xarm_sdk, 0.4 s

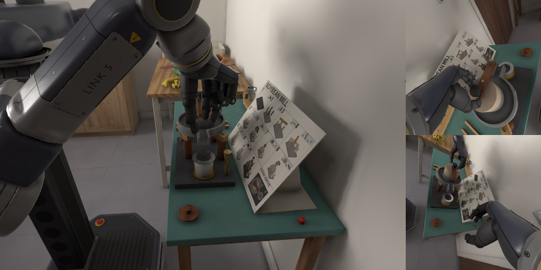R 441 -327 1100, 0 0 -100, 55 83 0, 38, tips 15 20 125, 24 73 126, 6 73 125, -10 40 66, -21 39 59. L 461 77 1000, -1 0 -100, -77 64 1, 36, tips 15 -21 124, 23 -73 125, 6 -72 126, -10 -41 64, -21 -39 59. Base. Camera 414 -720 1301, 6 86 -51, 100 -7 -1
right.set_servo_cartesian([440.6, -326.7, 1100.3, 179.8, -0.2, 146.3])
right.set_gripper_position(339)
right.move_thumb(14.8, 19.8, 124.5)
right.move_index(24.0, 73.2, 125.8)
right.move_middle(6.0, 73.1, 125.0)
right.move_ring(-9.8, 40.3, 65.7)
right.move_little(-21.0, 39.5, 59.2)
left.set_servo_cartesian([460.6, 77.0, 999.7, 179.5, 0.0, -129.6])
left.set_gripper_position(323)
left.move_thumb(15.1, -21.0, 124.2)
left.move_index(23.4, -72.6, 125.3)
left.move_middle(6.4, -72.3, 125.6)
left.move_ring(-10.2, -40.8, 63.9)
left.move_little(-21.4, -39.3, 58.7)
base.move(0.0, 0.0, 0.0)

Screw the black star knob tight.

right.set_servo_cartesian([441.0, -326.5, 1100.2, 179.8, -0.2, 146.3])
right.set_gripper_position(340)
right.move_thumb(14.9, 19.2, 124.5)
right.move_ring(-9.8, 40.3, 65.8)
right.move_little(-21.6, 39.3, 58.4)
left.set_servo_cartesian([461.1, 75.9, 999.5, 179.4, 0.0, -83.4])
left.set_gripper_position(321)
left.move_thumb(15.5, -20.6, 124.2)
left.move_index(23.4, -72.5, 125.3)
left.move_middle(6.4, -72.2, 125.6)
left.move_ring(-10.3, -40.9, 65.3)
left.move_little(-21.1, -38.9, 58.4)
base.move(0.0, 0.2, 0.0)
